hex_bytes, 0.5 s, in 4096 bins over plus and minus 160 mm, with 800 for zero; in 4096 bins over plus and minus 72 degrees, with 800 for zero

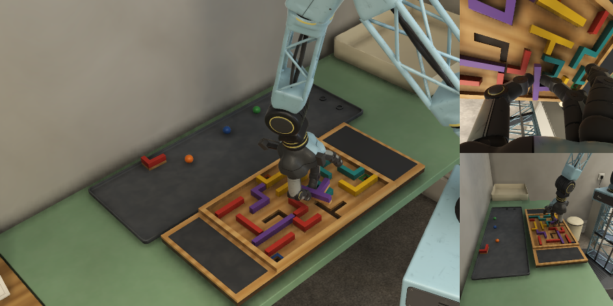R 113 1130 1303, 18 96 19, 53 -26 81, 9, tips 0 -16 176, 30 100 174, 0 16 178, -30 100 174. Base. Camera 1231, -4 61 79, 100 7 0

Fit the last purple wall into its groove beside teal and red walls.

6AF85A86B7FA79494DFFF800800800800800800800800800800800800800800800
